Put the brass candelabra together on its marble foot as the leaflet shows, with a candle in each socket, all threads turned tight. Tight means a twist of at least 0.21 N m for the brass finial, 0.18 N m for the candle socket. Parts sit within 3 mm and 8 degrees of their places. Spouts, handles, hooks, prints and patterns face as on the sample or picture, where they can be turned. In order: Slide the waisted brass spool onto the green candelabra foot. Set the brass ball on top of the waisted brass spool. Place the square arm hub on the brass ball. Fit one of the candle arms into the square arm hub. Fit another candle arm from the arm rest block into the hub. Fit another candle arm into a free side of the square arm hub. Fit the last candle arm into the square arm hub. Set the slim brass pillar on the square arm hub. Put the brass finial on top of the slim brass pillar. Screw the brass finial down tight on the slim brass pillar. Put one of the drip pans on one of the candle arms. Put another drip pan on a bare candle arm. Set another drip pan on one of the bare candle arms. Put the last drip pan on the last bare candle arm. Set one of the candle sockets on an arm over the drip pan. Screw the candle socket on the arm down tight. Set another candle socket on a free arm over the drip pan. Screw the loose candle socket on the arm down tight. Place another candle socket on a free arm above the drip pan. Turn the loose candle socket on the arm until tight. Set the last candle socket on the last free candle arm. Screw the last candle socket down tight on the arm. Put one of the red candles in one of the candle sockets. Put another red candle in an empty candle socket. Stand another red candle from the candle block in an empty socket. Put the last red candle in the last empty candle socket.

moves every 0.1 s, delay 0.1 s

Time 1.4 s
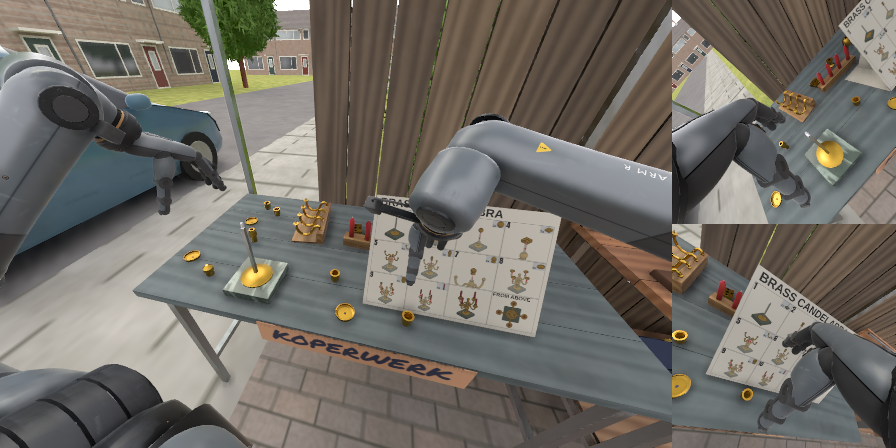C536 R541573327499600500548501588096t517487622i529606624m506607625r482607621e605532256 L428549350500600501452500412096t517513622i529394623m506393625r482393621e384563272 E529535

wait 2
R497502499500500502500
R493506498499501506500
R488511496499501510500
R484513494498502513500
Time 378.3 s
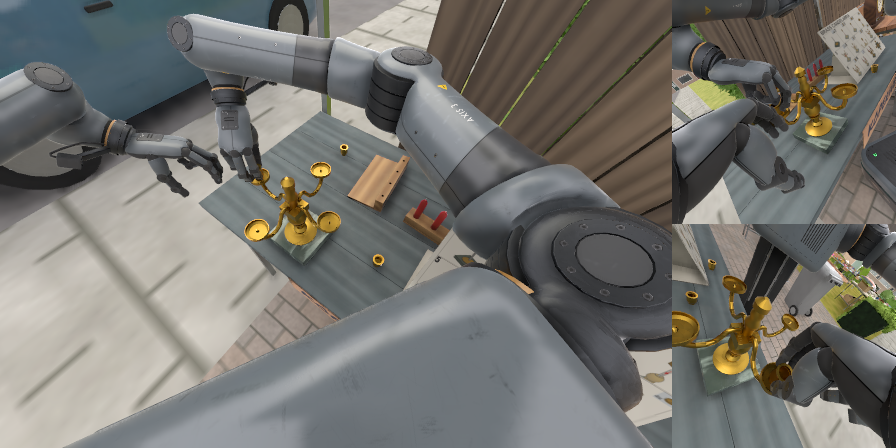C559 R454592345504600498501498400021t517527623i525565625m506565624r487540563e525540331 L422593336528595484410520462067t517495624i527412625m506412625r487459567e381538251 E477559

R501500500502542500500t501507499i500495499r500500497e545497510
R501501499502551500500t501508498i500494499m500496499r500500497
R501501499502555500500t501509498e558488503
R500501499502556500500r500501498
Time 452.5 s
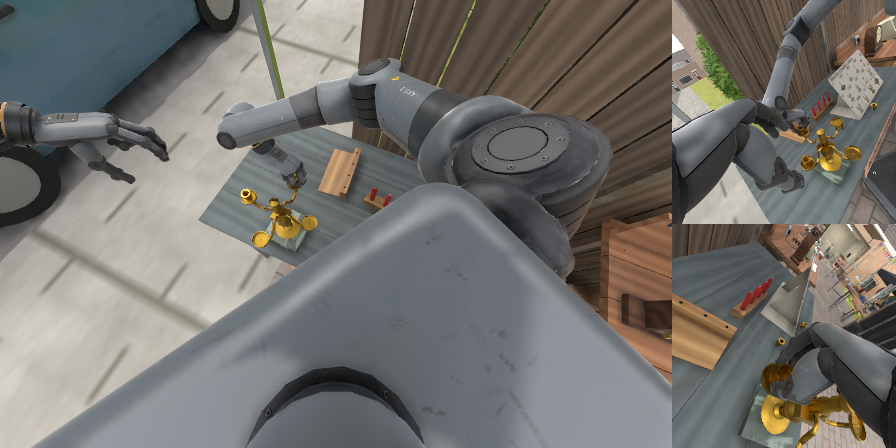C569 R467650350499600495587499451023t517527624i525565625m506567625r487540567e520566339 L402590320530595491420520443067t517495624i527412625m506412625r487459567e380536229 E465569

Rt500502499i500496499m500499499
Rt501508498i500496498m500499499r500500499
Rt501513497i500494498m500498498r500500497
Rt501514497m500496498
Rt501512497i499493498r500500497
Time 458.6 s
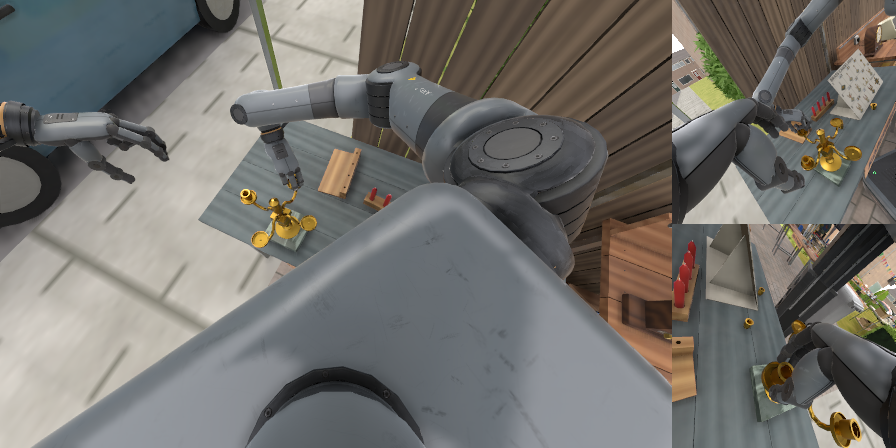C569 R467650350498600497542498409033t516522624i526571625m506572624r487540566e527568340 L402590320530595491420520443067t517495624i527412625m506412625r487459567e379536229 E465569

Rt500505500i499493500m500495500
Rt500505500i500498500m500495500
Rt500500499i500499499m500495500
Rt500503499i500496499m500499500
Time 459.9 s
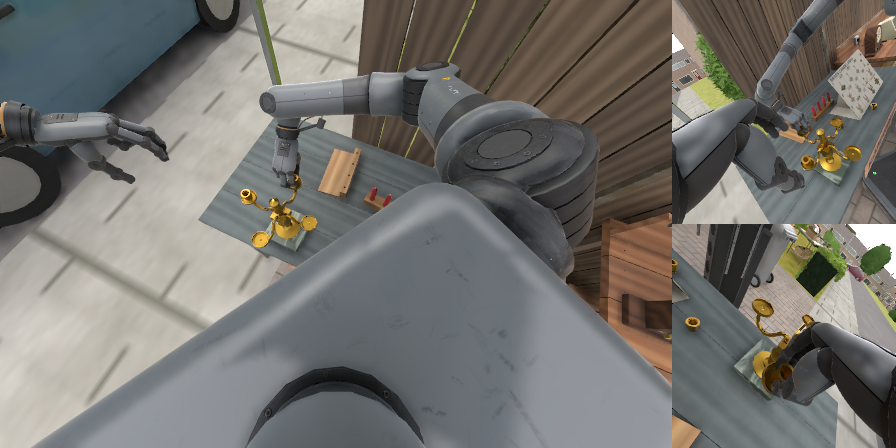C569 R467650349500600497463498407020t516528623i525564625m506565625r487540561e546568341 L402590320530595491420520443067t517495624i527412625m506412625r487459567e379536229 E465569

R501500500500554499500
R502500501501549499500m500495498r500501498
R501500500501543500500e529496491
R501500500500539500500e526511484
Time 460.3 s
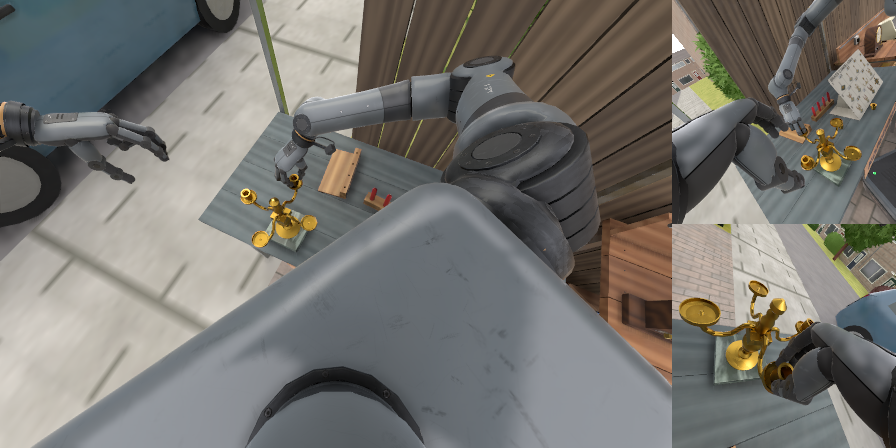C569 R468650349501600497408500460020t516529624i525565625m506566624r487541558e565564339 L402590320530595491420520443067t517495624i527412625m506412625r487459567e380536229 E465569

R500499500500538500500t502510497r500501499
R500500500501539499500
R499500499501545498500
R499500499501552499500
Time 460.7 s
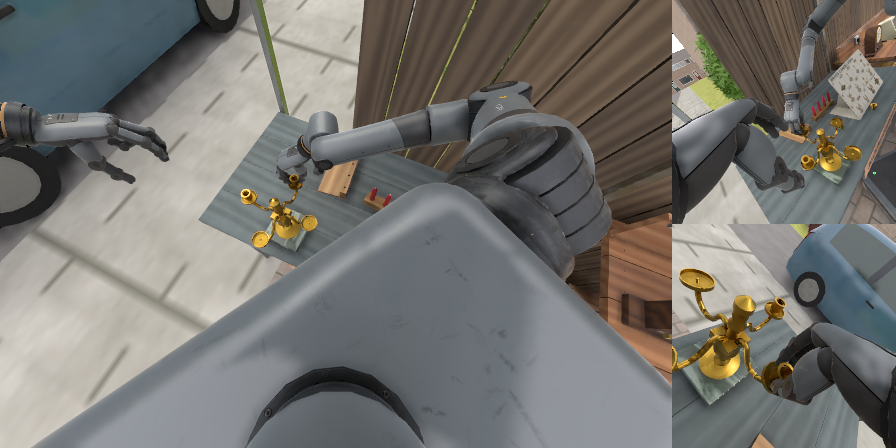C569 R468650349501600496401502517020t517529624i525565625m506566624r486542557e574573330 L402590320530595491420520443067t517495624i527412625m506412625r487459567e379536229 E465569

R499500500501556499500
R499500501501557499500
R499500501501557498500
R499499501500556498500e456534475
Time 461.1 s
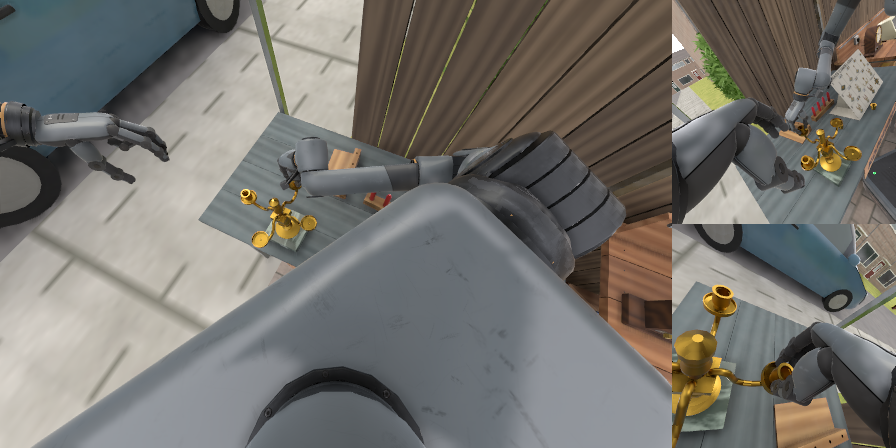C569 R467650349500600495443504582020t517528623i525564625m506565624r486542556e570594314 L402590320530595491420520443067t517495624i527412625m506412625r487459567e379536229 E465569

R499499501500550498500
R499499500501542498500
R500499500501526498500
R500499499500510499500
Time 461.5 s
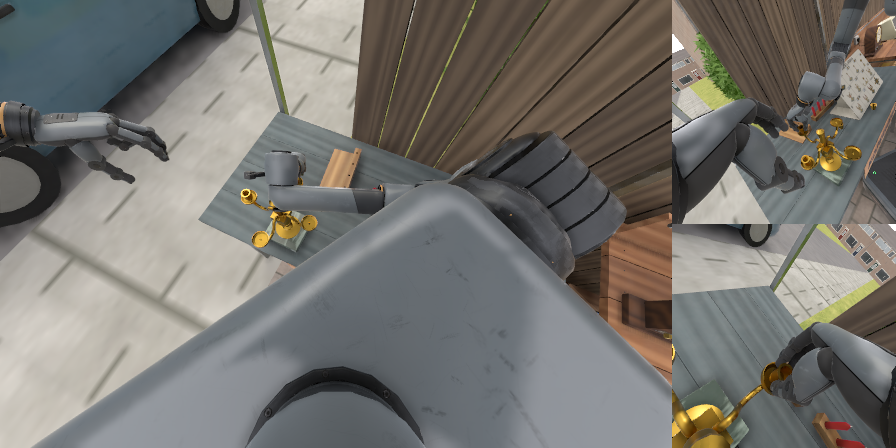C569 R467650349498600496513505599020t517528624i525564625m506565624r486542556e553606304 L402590320530595491420520443067t517495624i527412625m506412625r487459567e380536229 E465569

hold
hold
hold
R499500500500498500500t502509498i500495499m500497499
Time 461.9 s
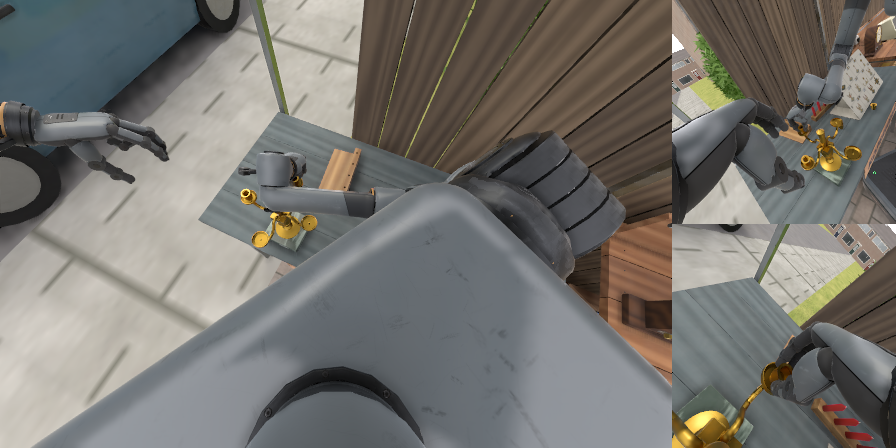C569 R467650349499600496522504597020t517528623i525564625m506565624r486542556e550606303 L402590320530595491420520443067t517495624i527412625m506412625r487459567e379536229 E465569

R499500500500494500500t501503500i500498500m500499500
R500500500500482500500t500499500i500501500m500501500e518493509
R501500499500470500500t500499500m500501500
R502501499500458501500t499498500i500501500m500502500
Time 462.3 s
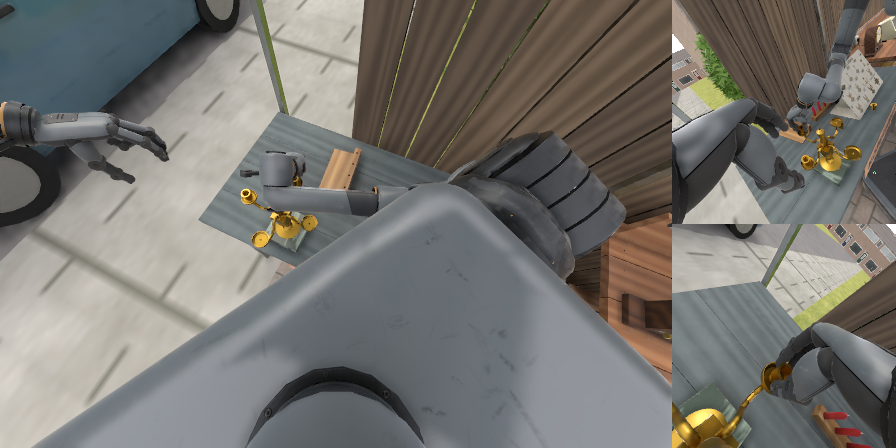C569 R467650349499600496510504599022t517527624i525565625m506565625r486542556e553605305 L402590320530595491420520443067t517495624i527412625m506412625r487459567e380536229 E465569

R502501499500449502500t499498500i500502500m500502500e545471523
R502500499500445502500t500495500i501505500m500505500r500500501
R501500499500444502500i501507499r500499505
R500500499499443502500t500497500r500497506
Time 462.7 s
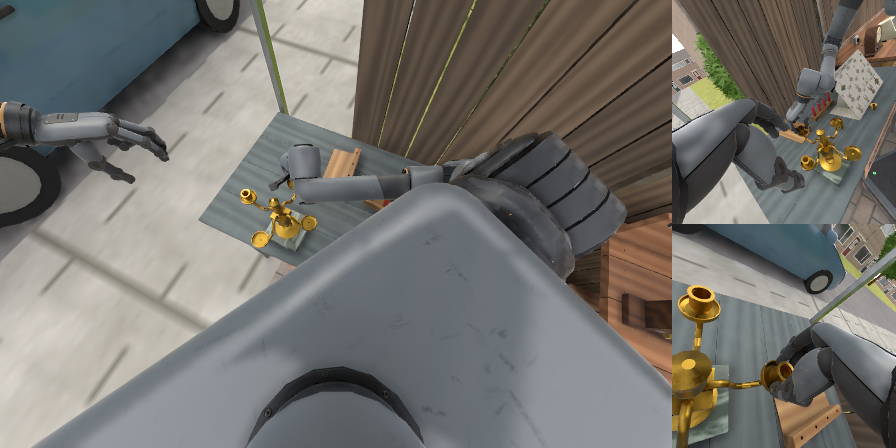C569 R467651349501600496443503582028t516524624i525569625m506568624r486542557e570594314 L402590320530595491420520443067t517495624i527412625m506412625r487459567e379536229 E465569

R501500500499445502500i500502499r500498507
R501499502500452502500i500499500r500499505
R501498503500460502500r500500504
R501499503499463501500
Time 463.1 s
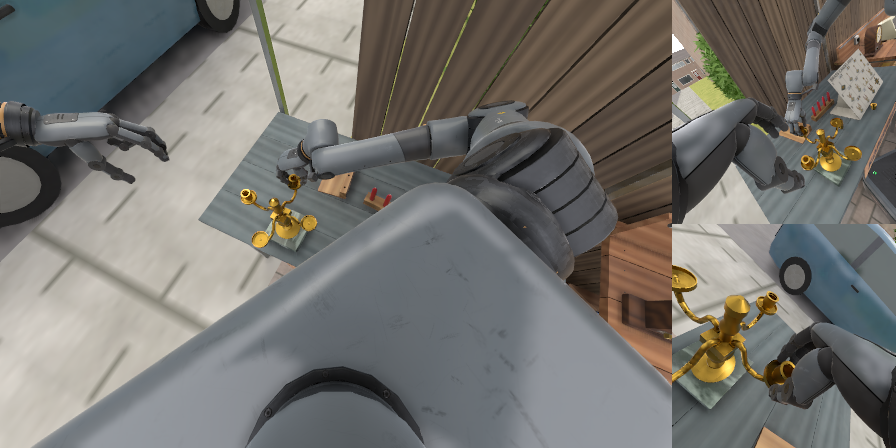C569 R468651348501600498401501517034t517521624i526573624m506572625r487540564e574574329 L402590320530595491420520443067t517495624i527412625m506412625r487459567e379536229 E465569

R501499502499463501500
R500499501499463501500
R499499499499457501500
R498498499499451501500
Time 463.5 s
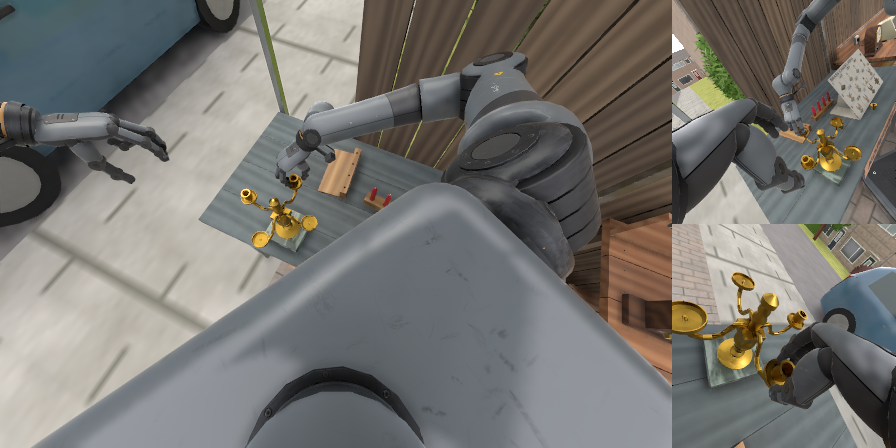C569 R468651349500600498407500464034t517521624i526572625m506572625r487540566e566563339 L402590320530595491420520443067t517495624i527412625m506412625r487459567e380536229 E465569

R498498500499446502500
R498499500499444501500
R498499500499444500500
R498499500499444500500e444500500
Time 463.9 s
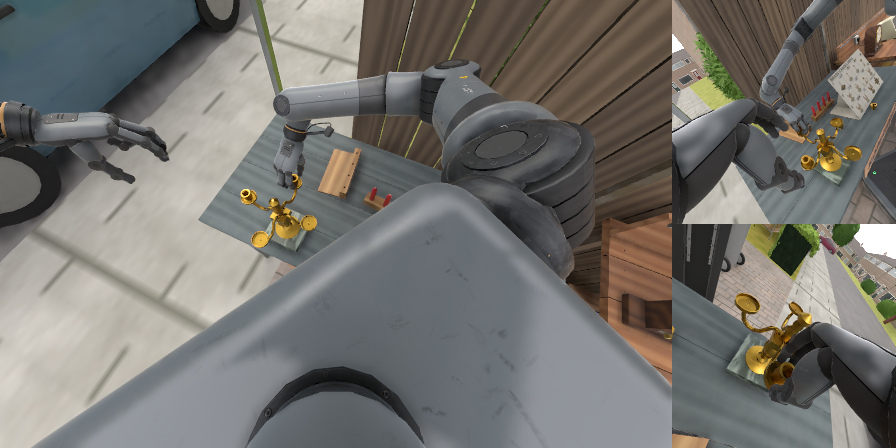C569 R468651349498600497458497409034t517521624i526572625m506572625r487540566e548568341 L402590320530595491420520443067t517495624i527412625m506412625r487459567e379536229 E465569

R499499500499449500500
R499498500500455500500
R500499500501470500500
R500499500501487499500
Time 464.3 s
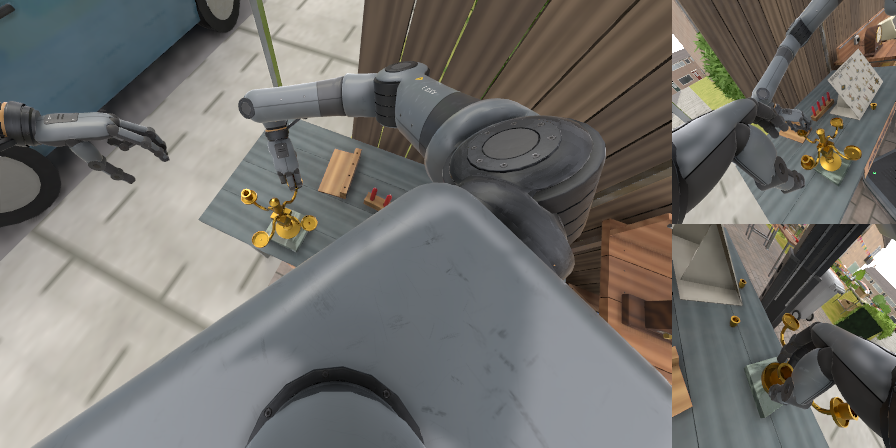C569 R468651349499600495531496405034t517521624i526572625m506572625r487540566e529568340 L402590320530595491420520443067t517495624i527412625m506412625r487459567e380536229 E465569

hold
hold
Rt500502500i500499500m500499500
Rt500506500i500495500m500495500
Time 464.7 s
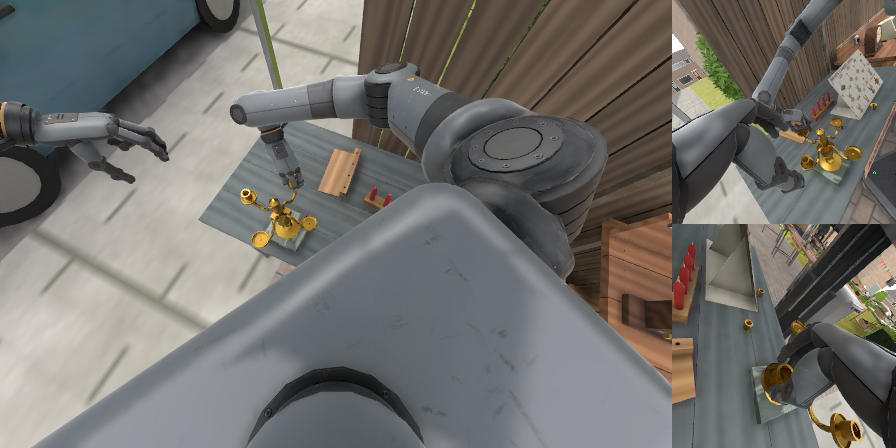C569 R467650350500600496542496409034t517521624i526572625m506572625r487540566e526568340 L402590320530595491420520443067t517495624i527412625m506412625r487459567e379536229 E465569

hold
Rt500505500i500495500m500495500
Rt500505500i500495500m500495500
Rt500499500i500495500m500495500
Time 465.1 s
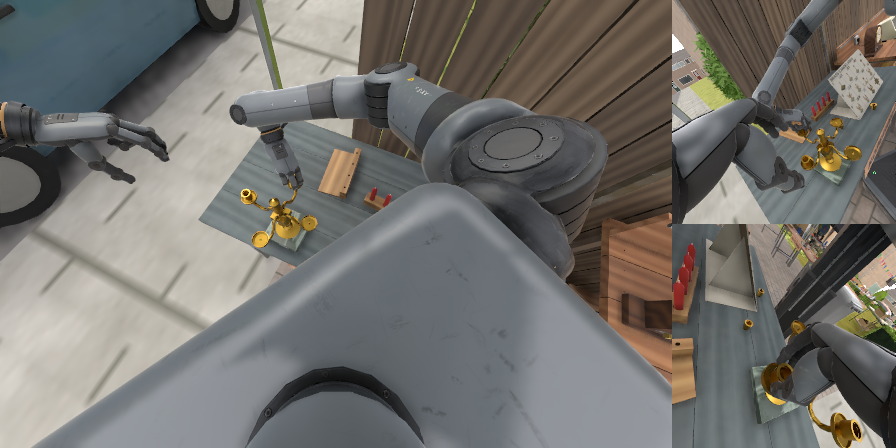C569 R467650350500600496542496409024t517526624i525567625m506567625r487540566e527568340 L402590320530595491420520443067t517495624i527412625m506412625r487459567e380536229 E465569

Ri499495500m500500499
Rt501505499i500499500m500498499
Rt501511498i500499499m500497499r500501498
Rt501512497i500498499m500496499r500500497
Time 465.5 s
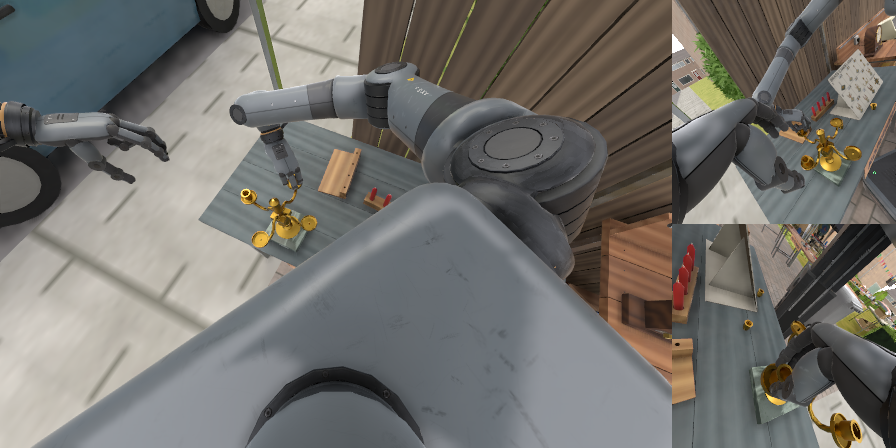C569 R467650350500600496542496409022t517526624i525564625m506565624r487540566e526568340 L402590320530595491420520443067t517495624i527412625m506412625r487459567e379536229 E465569

Rt501509498
R500500499500512500500t500509498i500496499r500500497
R501500499500528500500r500500497e521500504
R501501499500542500500m500495499r500500497
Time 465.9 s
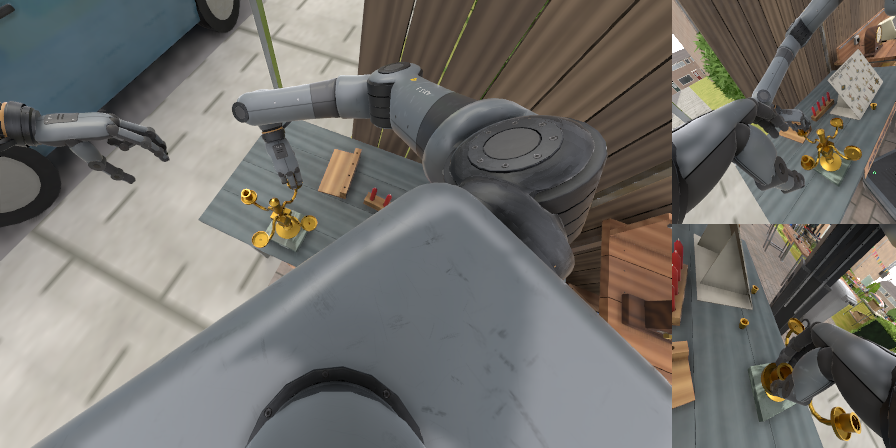C569 R467650349500600496530496405021t517528624i525564625m506565625r487540563e528568340 L402590320530595491420520443067t517495624i527412625m506412625r487459567e380536229 E465569

R501501499500551499500
R501500500500555499500t502510498i500496499r500500497e552498501
R501500500500556499500t503511498m500495498
R501501500500555499500t503512497i500495498m500494497r500501498
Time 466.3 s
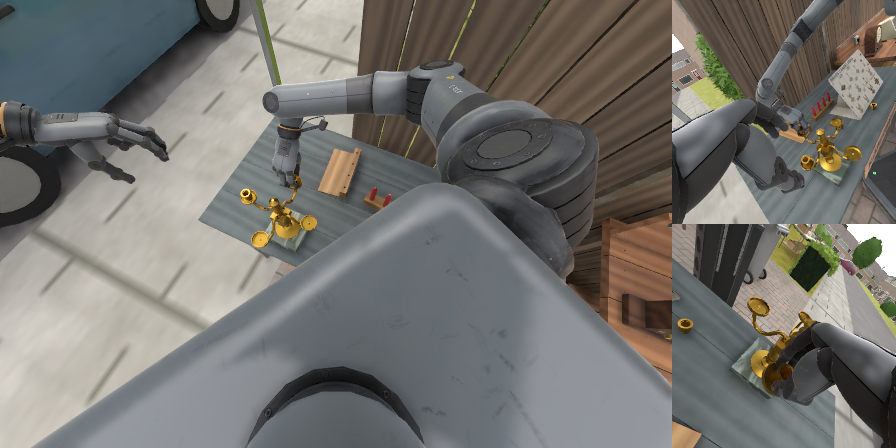C569 R467650349499600497457497410020t515528624i525564625m506565625r487540559e545568341 L402590320530595491420520443067t517495624i527412625m506412625r487459567e379536229 E465569

R501501501501554499500e545488494
R501501501501550499500i500495499m500493497r500501499
R501501501500543499500m500492497r500501499
R501501502500539500500t503509498r500501499e526507487
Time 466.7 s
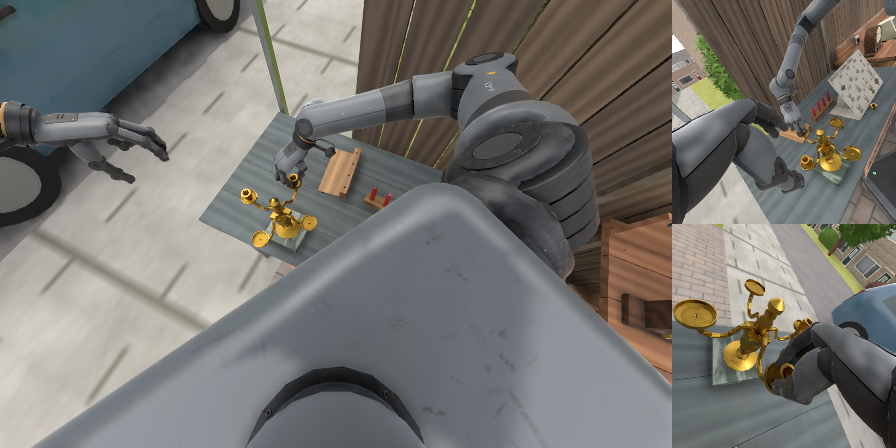C569 R467651349501600497407499464019t516530623i525563624m506568625r487541558e564564340 L402590321530595491420520443067t517495624i527412625m506412625r487459567e379536229 E465569

R501501503501538500500
R501501503501538499500 L501500502
R502501504501538499500
R502501505502540499500t501506498i500501500m500490497r500501499
